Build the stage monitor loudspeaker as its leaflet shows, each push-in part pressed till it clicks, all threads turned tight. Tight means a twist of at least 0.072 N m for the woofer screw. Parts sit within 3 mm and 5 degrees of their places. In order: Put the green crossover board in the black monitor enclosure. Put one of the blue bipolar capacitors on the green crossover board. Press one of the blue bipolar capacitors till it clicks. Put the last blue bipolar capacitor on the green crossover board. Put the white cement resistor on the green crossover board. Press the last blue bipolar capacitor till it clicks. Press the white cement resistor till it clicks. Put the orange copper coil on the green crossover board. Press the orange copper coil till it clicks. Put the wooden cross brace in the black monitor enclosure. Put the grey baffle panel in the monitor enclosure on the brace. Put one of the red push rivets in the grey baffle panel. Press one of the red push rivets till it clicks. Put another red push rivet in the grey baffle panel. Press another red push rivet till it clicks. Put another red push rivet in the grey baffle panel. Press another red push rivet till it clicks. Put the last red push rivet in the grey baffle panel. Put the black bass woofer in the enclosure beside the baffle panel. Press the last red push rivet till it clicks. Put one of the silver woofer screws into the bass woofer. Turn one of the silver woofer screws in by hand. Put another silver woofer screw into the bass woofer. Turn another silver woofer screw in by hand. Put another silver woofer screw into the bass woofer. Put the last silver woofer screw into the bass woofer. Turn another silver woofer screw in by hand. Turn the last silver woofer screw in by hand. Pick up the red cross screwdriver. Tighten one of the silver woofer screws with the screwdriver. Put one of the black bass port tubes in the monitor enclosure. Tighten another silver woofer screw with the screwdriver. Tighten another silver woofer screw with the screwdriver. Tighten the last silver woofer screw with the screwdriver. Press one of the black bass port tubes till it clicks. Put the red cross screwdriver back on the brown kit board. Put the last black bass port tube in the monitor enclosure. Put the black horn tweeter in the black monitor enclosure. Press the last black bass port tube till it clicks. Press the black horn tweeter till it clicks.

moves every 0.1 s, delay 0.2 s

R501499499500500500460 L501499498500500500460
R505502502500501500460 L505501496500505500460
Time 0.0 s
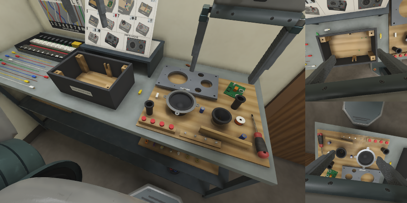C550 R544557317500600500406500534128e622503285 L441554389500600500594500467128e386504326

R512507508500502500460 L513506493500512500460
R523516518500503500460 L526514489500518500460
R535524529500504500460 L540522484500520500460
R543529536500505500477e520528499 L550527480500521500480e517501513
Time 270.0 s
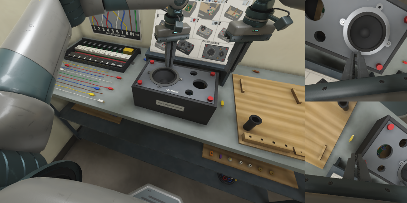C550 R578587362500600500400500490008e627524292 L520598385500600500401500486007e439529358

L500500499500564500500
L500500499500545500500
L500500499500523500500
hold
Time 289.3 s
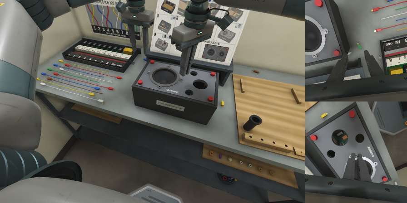C550 R529585354500600500419500441008e602522307 L484590403501600499408501539050e416530353

R456513492500483501500
R474519494500486501500e480512509
R491518497500490501500 L501498499500500500500
R499511498
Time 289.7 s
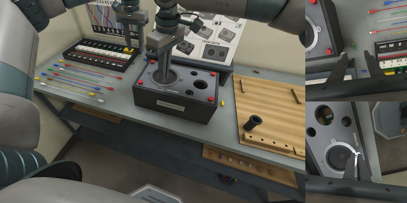C550 R510588351500600500434500425008e587523313 L480591405500600500406500534050e413531352

L501498498
hold
hold
hold
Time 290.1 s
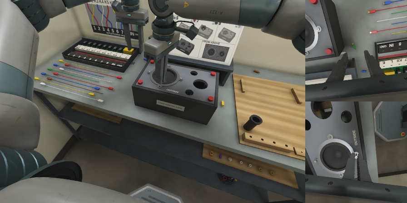C550 R509592351499600500439499420008e586526314 L480590405500600500406500534050e413531352

hold
hold
L502499499
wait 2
L501498498
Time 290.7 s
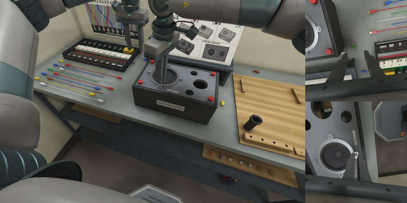C550 R509592351500600500439499421008e586526314 L480590405500600500406500534050e413531352

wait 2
R500503499
R500506500
R500506499
hold
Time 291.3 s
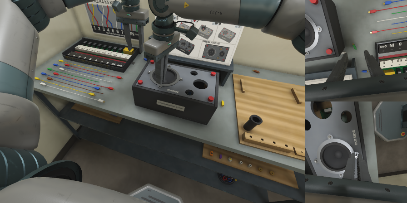C550 R509593351500600500439499421008e586526314 L480590405500600500406500534050e413531353

hold
R500499499
hold
R500499499
R500500499
hold
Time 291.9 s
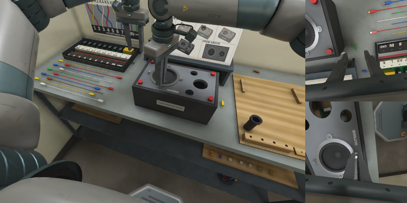C550 R509594351500600500439499421008e586527314 L480590405500600500406500534050e413531352

R500501498
R500500498
hold
hold
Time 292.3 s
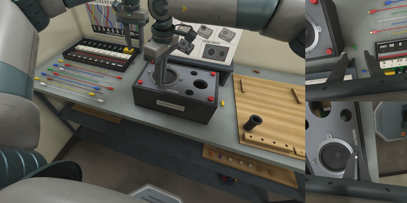C550 R509595351500600500439499421008e585527314 L480590405500600500406500534050e413531352

R501500499
R501501499
R501504499
R501505499
R501505499
hold
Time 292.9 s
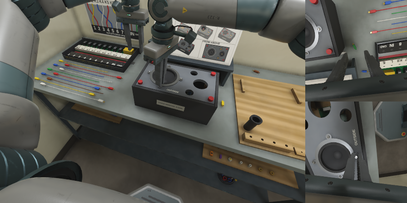C550 R509595351500600500439499421008e586528314 L480590405500600500406500534050e413531352

hold
hold
R501501498
R501502499
R501503499
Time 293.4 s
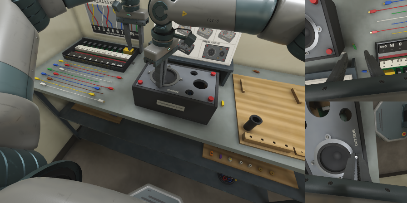C550 R509597351500600499439499421008e586528314 L480590405500600500406500534050e413531352

R500503499500504500500
R500502499501523499500
R500501499501544499500
R500501499500560500500
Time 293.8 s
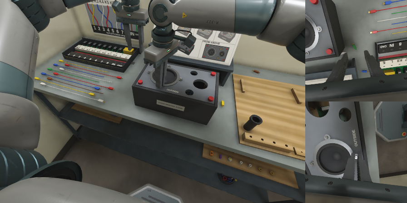C550 R509598351500600499439499421008e586529315 L480590405500600500406500534050e413531353

R501501499500565500500e499488497
R501501499500567500500
R501501499500567500500
R501500499500567500500
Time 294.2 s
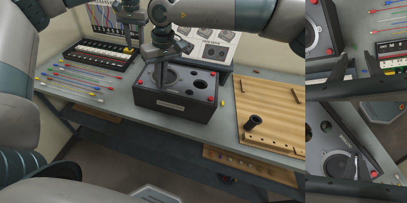C550 R509598351500600500404500471008e585526314 L480590405500600500406500534050e413531353

R500500499500567500500e495486497
R500500499500567500500
R500500499500567500500
R500500499501567500500
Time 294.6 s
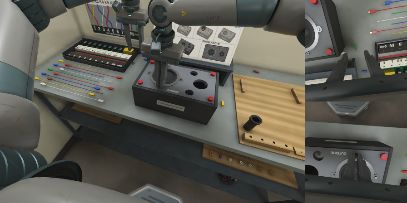C550 R509598351500600500413500549008e584521313 L480590405500600500406500534050e413531353

R500500499501567500500e492483495
R500500499500567500500
R500500499500567500500
R500500499500567500500e489481494
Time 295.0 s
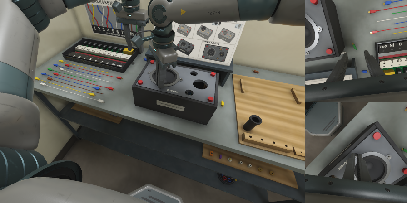C550 R509598351500600500476500597008e582515311 L480590405500600500406500534050e413531353

R500500499500566500500
R500500499500566500500
R500500499501566499500
R500500499501567499500
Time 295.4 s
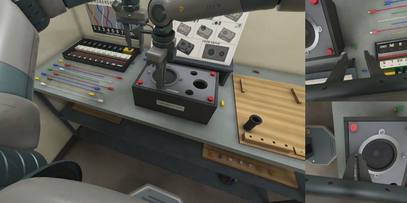C550 R509598351500600499554501584008e579508309 L480590405500600500406500534050e413531353

R500500499500567499500e481478491
R500499499500567500500
R500499499500566500500
R500499499501566500500
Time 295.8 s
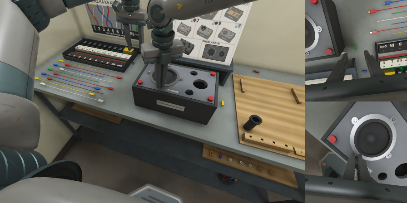C550 R509598351500600500598500518008e574500305 L480590405500600500406500534050e413531353

R500499499500566499500
R500499499500567499500
R500499499500567499500
R500499499501566499500
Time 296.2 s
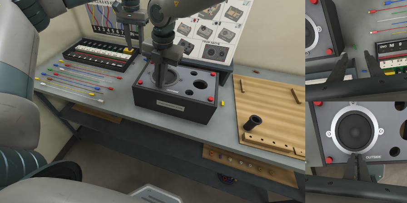C550 R509598351499600500581500441008e567492301 L480590405500600500406500534050e413531353

R500499499500562499500
R500499499500544500500
hold
hold
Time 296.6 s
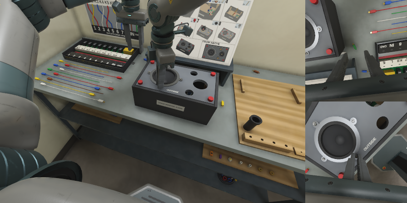C550 R509598351500600500514500401008e557486297 L480590405500600500406500534050e413531353

hold
hold
R500499499500500500510
R500499499500500500507
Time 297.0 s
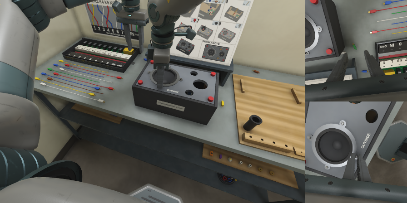C550 R509598351500600500494500400008e555484295 L480590405500600500406500534050e413531353

hold
hold
R501499499501496500500
R501499498500478500500e524516513
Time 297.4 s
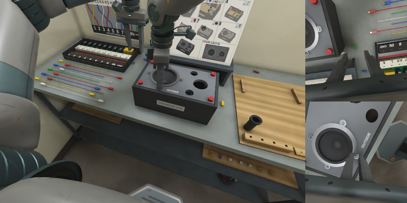C550 R509598351500600499494499400015e555485295 L480590405500600500406500534050e414531353

R501499498500456500500e546532524
R502499499500441501500e551539527
R503499501501436501500
R501499500501435500500
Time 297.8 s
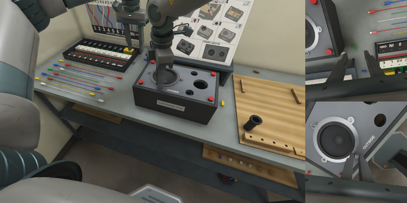C550 R509598351500600499526499404015e562488299 L481590405500600500406500534050e414531353

R499499498501434500500
R499499498500434500500
R501499499500434500500
R502499499500434500500
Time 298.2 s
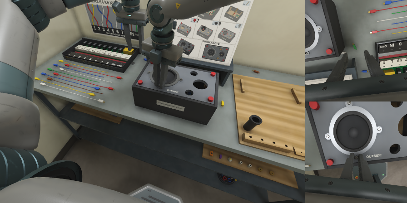C550 R509598351500600500588500452015e573498305 L480590405500600500406500534050e413531353

R501499499500434500500
R500499498500434500500
R500500498500434500500
R500500498500434500500e508521507
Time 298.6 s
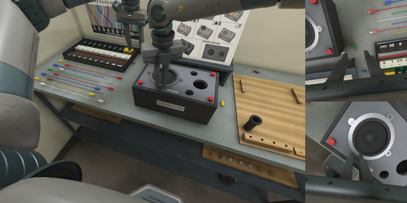C550 R509598351500600500595500530015e579507308 L480590405500600500406500534050e413531352

R501500499500434500500
R501499499500434500500
R501499499500434500500
R500499498500434500500
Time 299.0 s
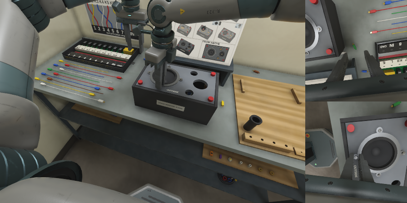C550 R509598351500600500544500590015e582514311 L480590405500600500406500534050e413531352

R501499498500434500500e503517505
R500499498500434500500
R500499499500434500500
R501500499500434500500
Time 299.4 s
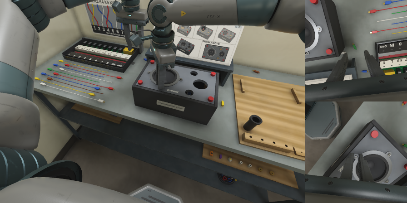C550 R509598351500600500466500594015e584520312 L480590405500600500406500534050e413531352

R501499499500434500500
R501499498500434500500e501515504
R500499499500434500500
R500499499500434500500
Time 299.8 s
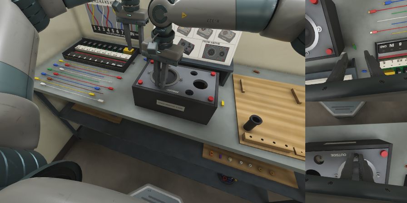C550 R509598351500600500409500541015e585526314 L480590405500600500406500534050e413531352

R501499499500438500500
R501499498500457500500
R501499499500478500500
hold
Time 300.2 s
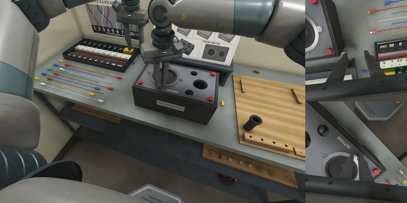C550 R509598351500600500406500465015e586531315 L480590405500600500406500534050e413531352

hold
hold
R501499498500500500485
hold
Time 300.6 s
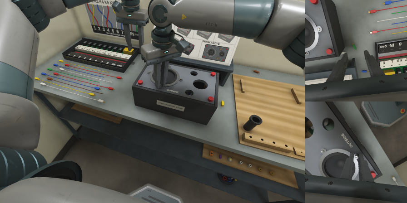C550 R509598351500600500411500454015e586532315 L480590405500600500406500534050e413531352

hold
hold
R501499498500504500500
R501499498500523500500e498493499
R501499498500544500500
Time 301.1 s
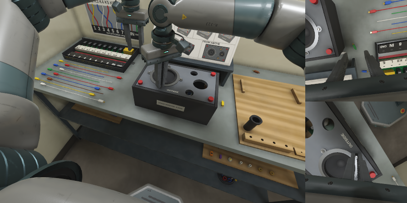C550 R509598351500600500411500455007e586532315 L480590405500600500406500534050e413531352

R500499498500559499500
R500499498500565499500
R500499498500566500500
R500499498500566500500
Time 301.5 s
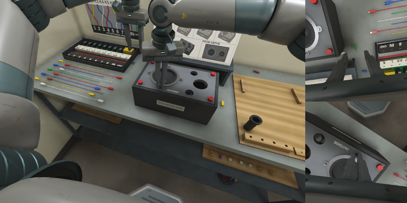C550 R509598351500600500400500505007e586528314 L480590405500600500406500534050e413531352

R500499498500566500500
R500499498500566500500e496486497
R500499499500566500500
R500499499500566500500
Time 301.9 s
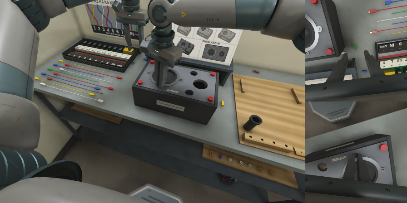C550 R509598351500600500434500575007e585525313 L480590405500600500406500534050e413531352

R500499499500566500500
R499499499501566500500
R499499499501566500500e493483495
R499499499501566500500
